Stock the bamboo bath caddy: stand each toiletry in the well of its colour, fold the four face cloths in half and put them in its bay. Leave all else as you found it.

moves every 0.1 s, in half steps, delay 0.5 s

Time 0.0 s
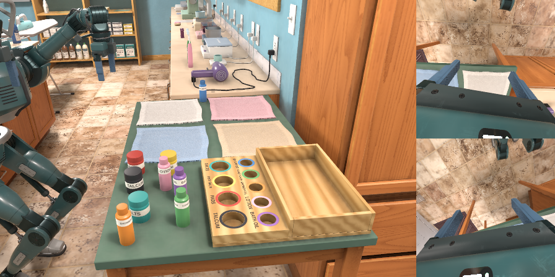C527 R358572468500600500508500600110e292543442 L403590561500600500508500600110e362546623

hold
R500496500 L500496500
R500486500e500486500 L500486500e500486500
R500470500e500470500 L500472500e500470500
R500458500e500458500 L500458500e500460500
R500450500e501454504 L500448500e499456498
R500450500e501454504 L500450500e499456498
R500456500e500458500 L500456500e500458500
R500460500e499460498 L500460500e500458500
R500458500e500458500 L500458500e500458500
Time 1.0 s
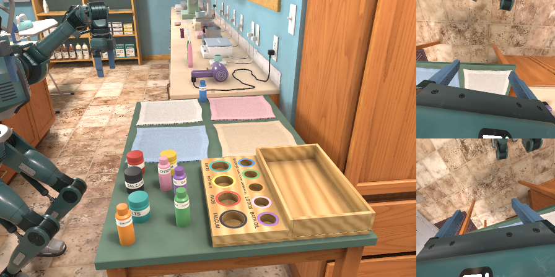C527 R358568468500600500508500600110e292540442 L403585561500600500508500600110e362543623

R500458500e500458500 L500458500e500458500
R500458500e500458500 L500458500e500458500
R500460500e500458500 L500460500e500458500
R500460500e500460500 L500460500e500458500
R500460500e500460500 L500460500e500460500
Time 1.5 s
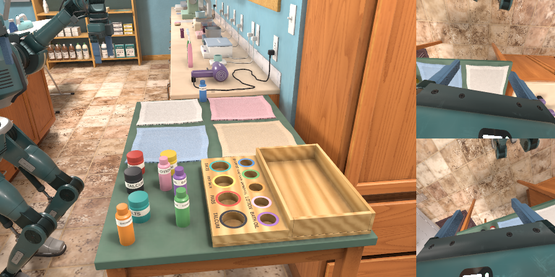C527 R358555468500600500508500600110e292528442 L403572561500600500508500600110e362531623

R500466500e499462498 L500466500e501462502
R500478500e498470494 L500478500e503468503
hold
hold
hold
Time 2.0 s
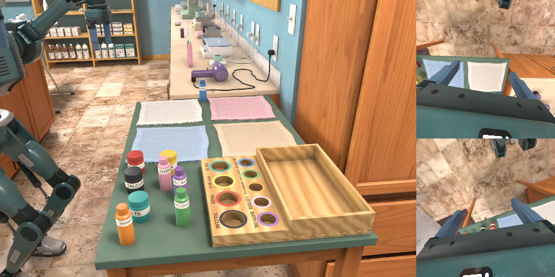C527 R358544468500600500508500600110e292516442 L403561561500600500508500600110e362520623

hold
hold
hold
B502498500
B504495501
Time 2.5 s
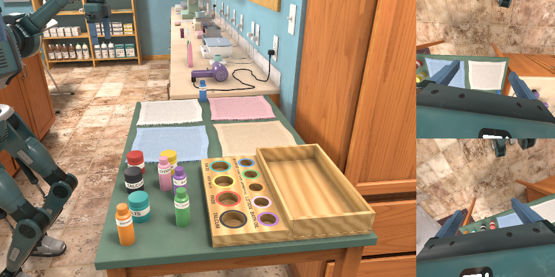C527 R358540468500600500508500600110e292511442 L403557561500600500508500600110e362514623

B507492502
B509489503
B512486504
B515483504
B517481505
B519478506
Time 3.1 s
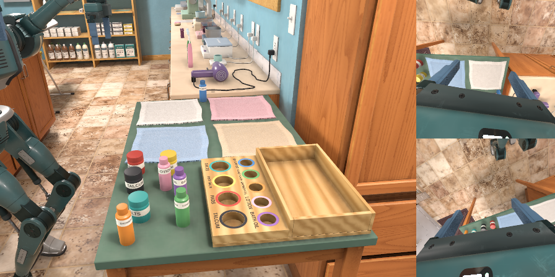C527 R359540467500600500508500600110e293510441 L404557560500600500508500600110e363514622

B521476506
B523473507
B525471507
B527469508
B528468508
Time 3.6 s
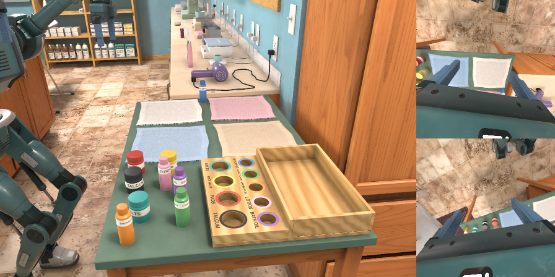C527 R367540459500600500506500600110e301510432 L411557553500600500506500600110e368514615

B530466509
B531464509
B532463509
B533462510
B534462510
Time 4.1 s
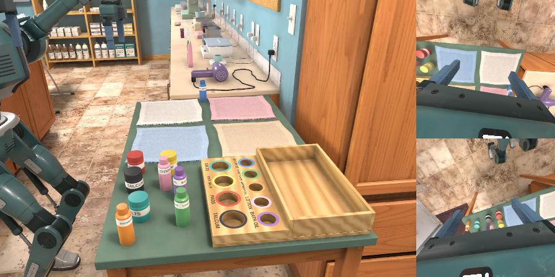C527 R382540444500600500503500600110e316510417 L423557540500600500503500600110e378514601

B534461510
B534461510
B534461510
B534461510
B534461510
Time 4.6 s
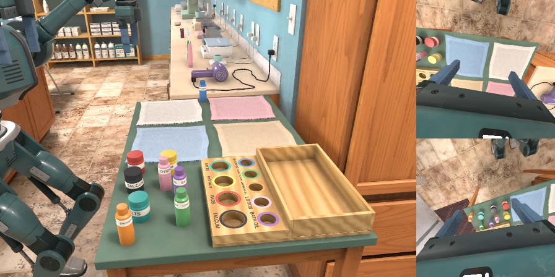C527 R402540427500600500500500600110e336510398 L439557524500600500500500600110e392514584

B534462510
B533463509
B532463509
B530465509
B529467509
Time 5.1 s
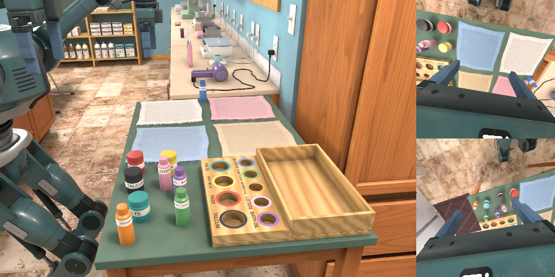C527 R424540409500600500496500600110e360510377 L457557507500600500496500600110e408514566

B528468508
B526470508
B524472507
B522474506
B520476506
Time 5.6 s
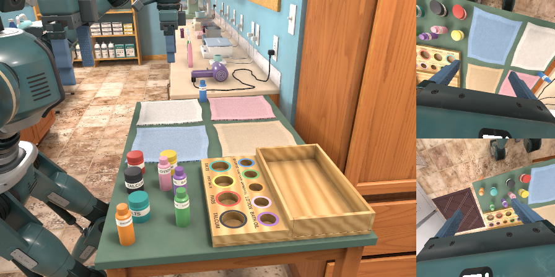C527 R445540393500600500492500600110e382510359 L475557492500600500492500600110e424514549

B518479506
B516482505
B514485504
B511488503
B508491502
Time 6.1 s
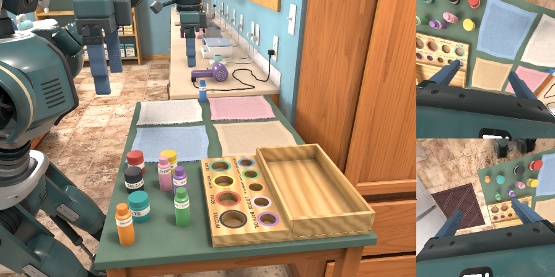C527 R463540380500600500489500599110e403510343 L490557480500600500489500599110e439514534

B505493501
B503496501
hold
hold
hold
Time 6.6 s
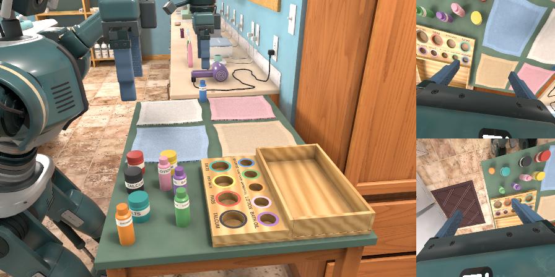C527 R472540375500600500488500599110e412510337 L497557475500600500488500599110e445514528

hold
hold
E498507
E493530
E486561
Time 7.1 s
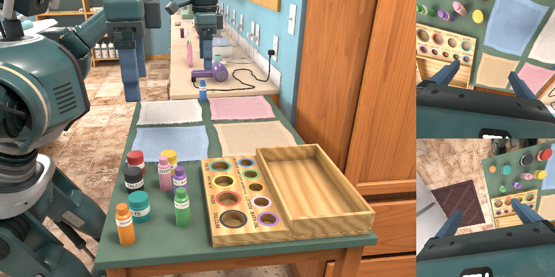C527 R473540374500600500488500599110e414510335 L498557474500600500488500599110e446514527

E481586
E479593
E483577
hold
hold
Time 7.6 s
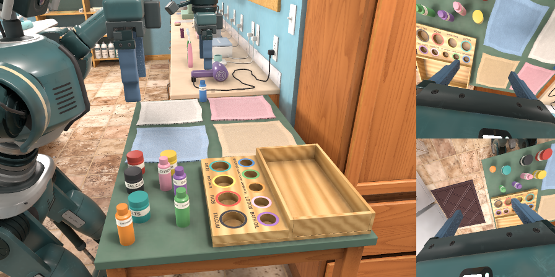C527 R473540374500600500488500599110e414510335 L498557474500600500488500599110e446514527

hold
hold
hold
hold
hold
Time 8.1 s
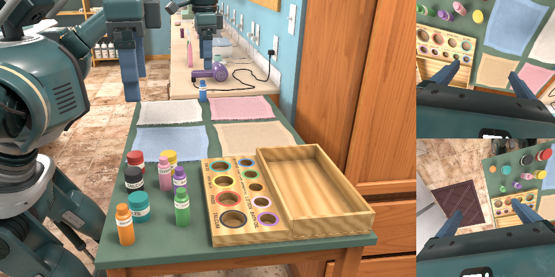C527 R473540374500600500488500599110e414510335 L498557474500600500488500599110e446514527

L499502506500494500500
L499504513500488500500
L499508523500482500500
L497510531501474498497
L496512538501468498500
L497512540501464498500
L497514542500464498500
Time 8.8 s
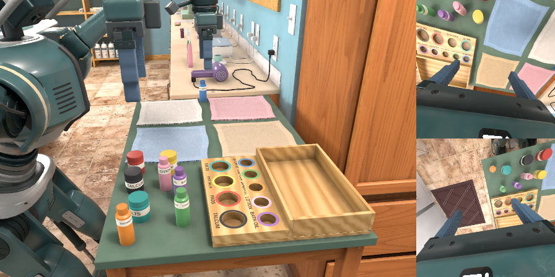C527 R473540374500600500488500599110e414510335 L498557475500600500486500599110e446514527

L497514542500464498497
L496514544502464500500
L495512542502464500500e481494525
L497512542500464498500e479494525
L497512542499464496497
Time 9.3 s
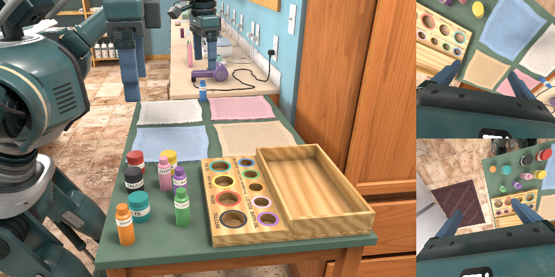C527 R473540374500600500488500599110e414510335 L497560483502600502462499592107e443514534

L495514542501464498500
L497514542501464498500
L497514542500464498500
L498514544500464498497
L497514542500464498500
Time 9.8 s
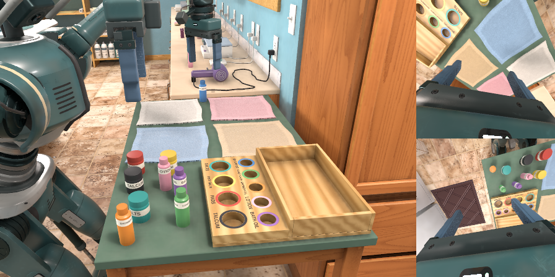C527 R473540374500600500488500599110e414510335 L497564494503600502433500574104e439513542

L495514542500464498500
L495512542501464496500e478498519
L497514542501464496497e477496518
L497514542499464496500
L496514544500464498500
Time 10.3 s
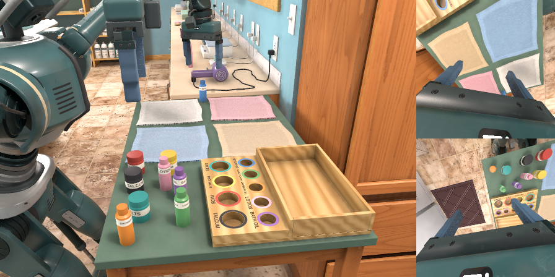C527 R473540374500600500488500599110e414510335 L496568506504600503412502547098e434514550

L495514542500464498500e485514526
L497512542499464496497e488522529
L497514542499464496500
L497514542499464496500
L497514542499464496500e485518522
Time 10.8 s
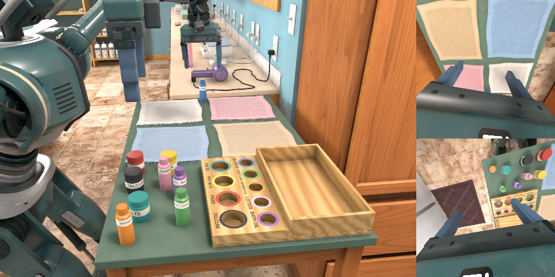C527 R473540374500600500488500599110e414510335 L495572519506600505401505512095e428515557

L497512542499464496497e485526526
L496514544499464496500
L496514544499464496500
L497512542499464496500e486520520
L497514542497464497497e487526522
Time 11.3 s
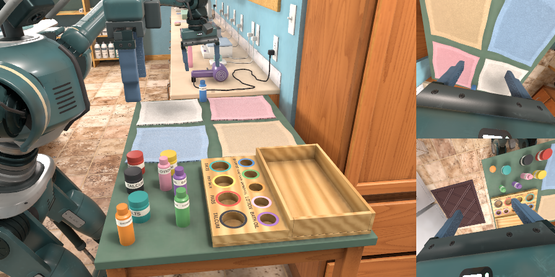C527 R473540374500600500488500599110e414510335 L494575529507600506402508481092e424519562

L497514542497464497500e486522520
L497514542499464496500
L495514542499464496500
L495514542499464494497
L498512544497464495500
